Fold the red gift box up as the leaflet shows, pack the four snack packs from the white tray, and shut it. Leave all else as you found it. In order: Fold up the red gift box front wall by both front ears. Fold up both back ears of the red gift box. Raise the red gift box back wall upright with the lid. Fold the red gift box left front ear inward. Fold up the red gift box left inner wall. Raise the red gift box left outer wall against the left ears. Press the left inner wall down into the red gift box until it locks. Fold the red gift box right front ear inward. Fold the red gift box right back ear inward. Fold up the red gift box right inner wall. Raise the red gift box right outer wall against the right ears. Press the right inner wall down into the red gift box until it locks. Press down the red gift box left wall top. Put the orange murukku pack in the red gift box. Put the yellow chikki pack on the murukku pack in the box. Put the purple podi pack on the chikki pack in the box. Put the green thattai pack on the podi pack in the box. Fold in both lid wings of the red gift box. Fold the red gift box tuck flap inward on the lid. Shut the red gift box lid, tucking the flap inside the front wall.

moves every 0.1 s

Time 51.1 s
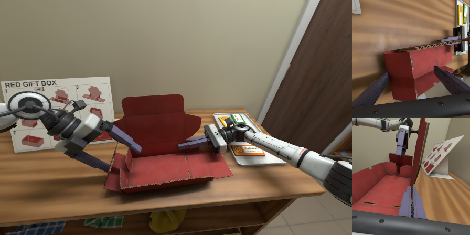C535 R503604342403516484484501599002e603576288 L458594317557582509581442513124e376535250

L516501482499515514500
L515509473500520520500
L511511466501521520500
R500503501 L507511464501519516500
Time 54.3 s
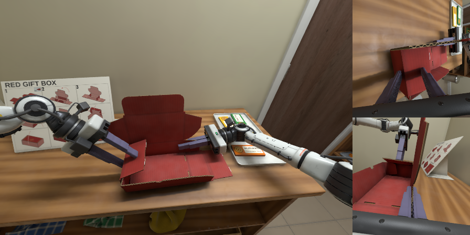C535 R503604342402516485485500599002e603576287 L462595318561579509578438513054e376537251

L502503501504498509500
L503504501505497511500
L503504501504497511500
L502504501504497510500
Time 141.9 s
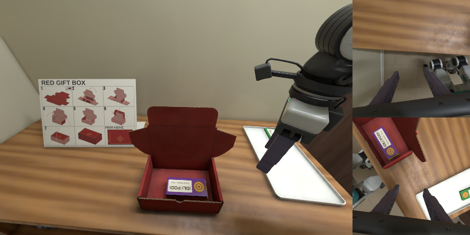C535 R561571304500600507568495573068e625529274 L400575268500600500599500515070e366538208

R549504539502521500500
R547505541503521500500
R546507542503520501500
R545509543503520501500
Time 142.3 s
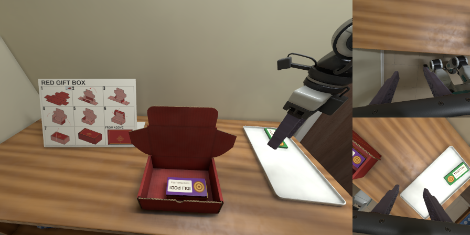C535 R581573321500600510587495549068e630534267 L400575268500600500599500515070e366538208

R544511545503521500500
R543512545503521500500
R542513545503521501500
R543513545504520501500e495500509
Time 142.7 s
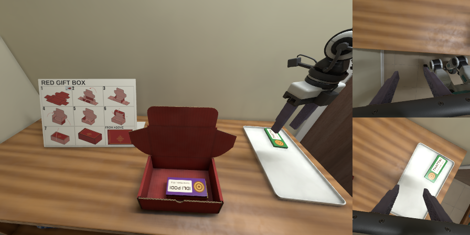C535 R599578341501599512598496520068e629536268 L400575268500600500599500515070e366538208

R542514546504520501500e493499511
R542515546504521502500e490498515
R542516545504521502500e486500522
R539514542504519501500
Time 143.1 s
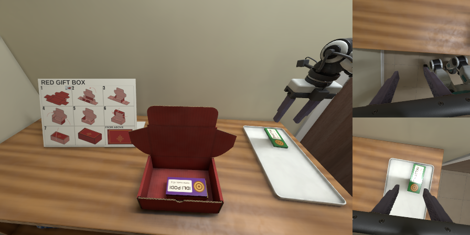C535 R616584360501599516599500489068e624535276 L400575268500600500599500515070e366537208

R525510526503511499500
R510504509501504499500
R503501502501501499500
hold
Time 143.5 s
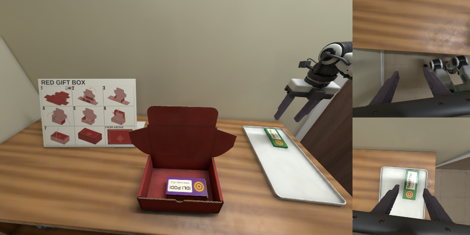C535 R620585365502599517598501482068e621535280 L400575268500600500599500515070e366537208

R501504501
R501519502500500499500
R501536504
R501543503
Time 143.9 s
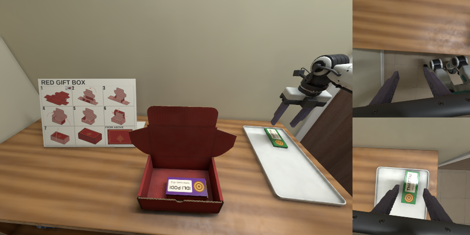C535 R620596366503599517598500482068e621538280 L400575268500600500599500515070e366537208

R501541501
R501533500501500500500
R500525500
R500518500
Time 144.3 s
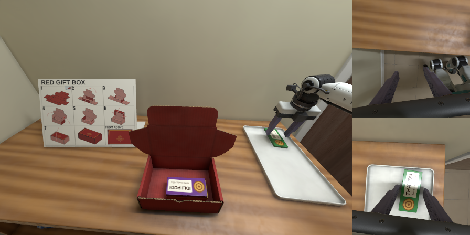C535 R620609366503598517598500482068e622543279 L400575268500600500599500515070e366537208

R500513500
R500509500
R500506500
hold
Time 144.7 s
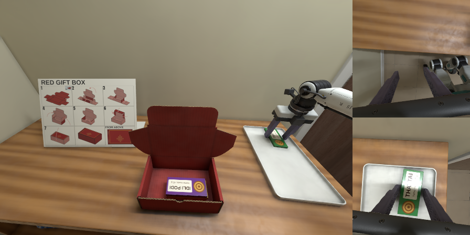C535 R621613366503598518598500482068e622545279 L400575268500600500599500515070e366537208

R500501500
R500500500500500500482
hold
hold
hold
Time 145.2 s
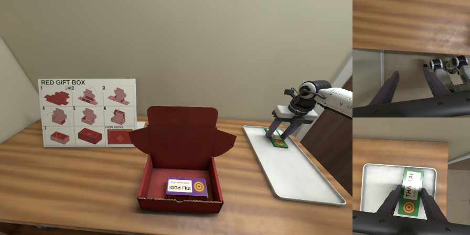C535 R620613366503598518598500482055e622545279 L400575268500600500599500515070e366537208

hold
hold
R500500500500500500494
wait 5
R500494500
R500485500
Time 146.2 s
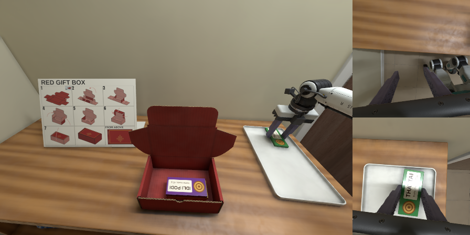C535 R620611366503598518598500482054e622545279 L400575268500600500599500515070e366537208

R500472500
R497464497500499500500
R486466481499492499500
R475470464498485499500
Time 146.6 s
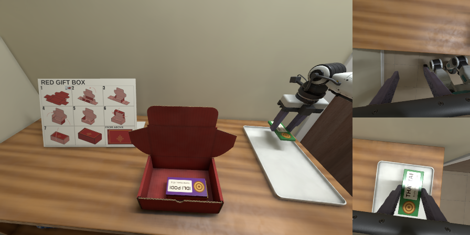C535 R616597360503598518600498491054e625541276 L400575268500600500599500515070e366537208

R470473455497482500500
R469474453496482500500
R468474454496481500500
R467474454497481501500
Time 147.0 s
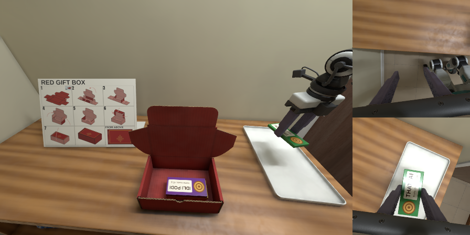C535 R603585340500599515598497519054e632539265 L400575268500600500599500515070e366537208

R466475454497481501500e507494483
R466476454497481500500
R464476455497481500500
R463477456497481501500
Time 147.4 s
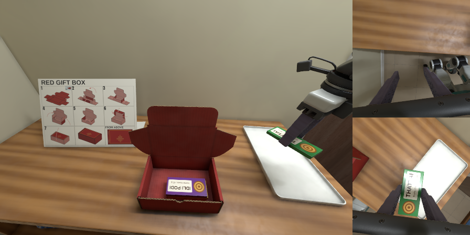C535 R590576323497599513591497542054e634537259 L400575268500600500599500515070e366537208

R461479457497481501500
R459481458498481501500
R456484460498481501500
R453486462498481502500
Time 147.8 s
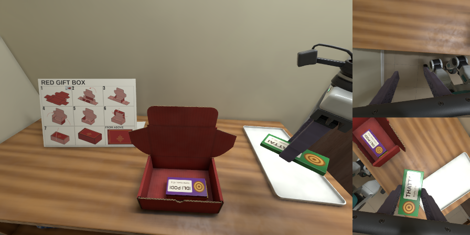C535 R570567302493599510573498569054e633535261 L400575268500600500599500515070e366537208

R449491466498481502500e488485522
R446496471498481502500e482480527
R444502477499481502500e476482533
R442508484499481502500
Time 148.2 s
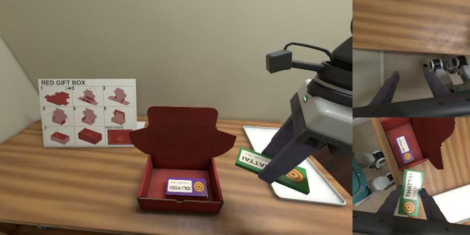C535 R547566291490599507550499586054e625527273 L400575268500600500599500515070e366538208

R442516492499481502500
R443522500500481503500
R446527508500481503500
R449531514500481503500
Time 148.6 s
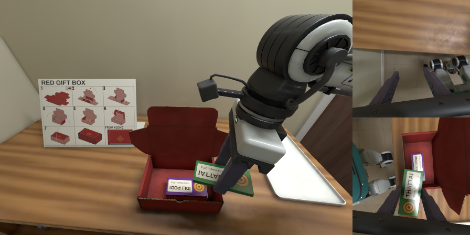C535 R526574291487599503527500596054e608526290 L400575268500600500599500515070e366538208

R451534519501481504500e466515526
R456533520501483504500
R473521512501490502500
R490507504
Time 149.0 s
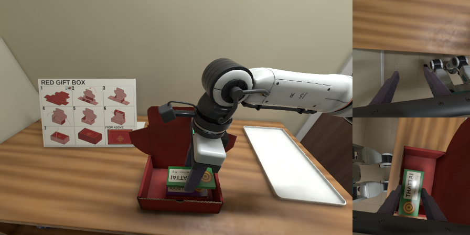C535 R509587298484599501504500600054e595531299 L400575268500600500599500515070e366537208

hold
R499500500500500501500
R499503501
R500515506
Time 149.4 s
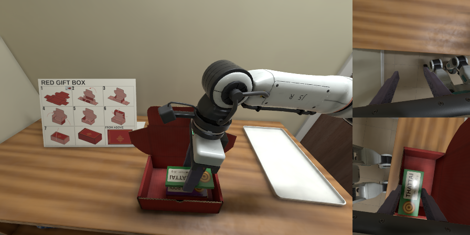C535 R509588298483599501504500600054e595532300 L400575268500600500599500515070e366538208

R500527510
R500529510500500501500
R500525506
R500520502
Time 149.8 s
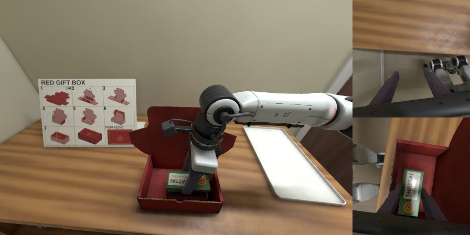C535 R509600302482598501504500600054e595539300 L400575268500600500599500515070e366538208

R500516500
R500512500
R500510500500500500510
hold
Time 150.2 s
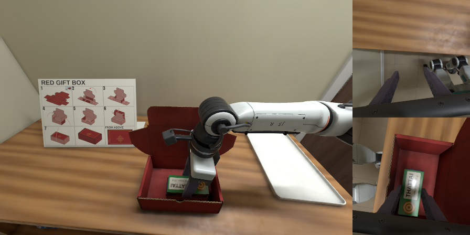C535 R509605302482598501504500600054e596542300 L400575268500600500599500515070e366538208

R500501500
hold
hold
hold
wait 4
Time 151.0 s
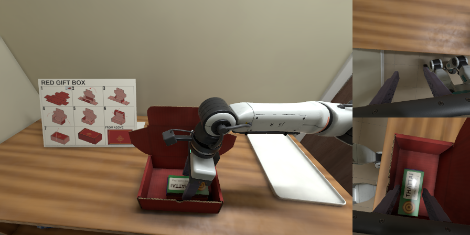C535 R509605302482598501504500600064e596542300 L400575268500600500599500515070e366538208

R500491500
R501482500
R501475499
R500471497
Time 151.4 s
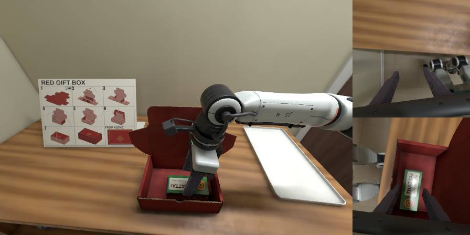C535 R509598301482598501504500600064e596539300 L400575268500600500599500515070e366538208

R499468492e496481500
R501468486500497499472e498480499
R514470478502483498500e507484494
R528472472504469497500e517487488
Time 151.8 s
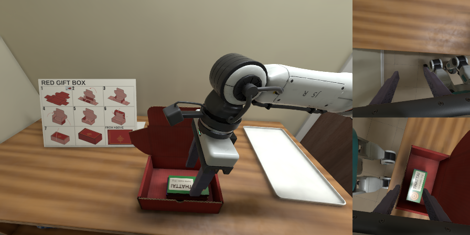C535 R513583294484599501487497599064e597531298 L400575268500600500599500515070e366538208

R536473474505464496500e522492486
R541474479504462495500e524495484
R545477488503461495500e529499480
R548480496503462495500
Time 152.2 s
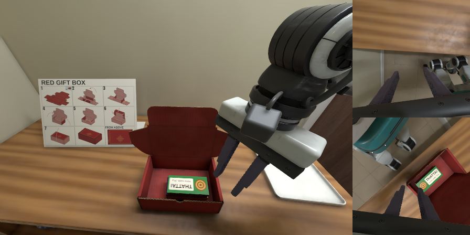C535 R532572287489599501435492575036e608528291 L400575268500600500599500515070e366538208

R550483503503462495500e530505475
R551486509502461495500e530503471
R551490514501461495500e529501468
R551493516501462495500e526504469
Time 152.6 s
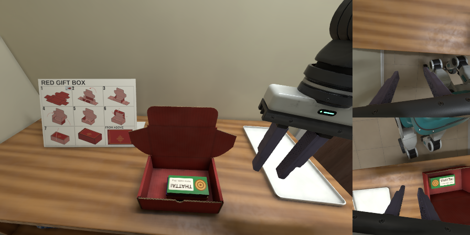C535 R551566290494600500406495533036e622530278 L400575268500600500599500515070e366538208

R552496518501462495500e520507473
R549498518501464496500e517504473
R531500511500478497500e510499482
R511500504
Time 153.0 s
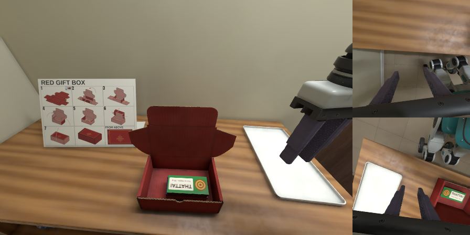C535 R569565297499600499401499486036e629532267 L400575268500600500599500515070e365538208

R501500501501499499500
hold
B499500499
B491500496
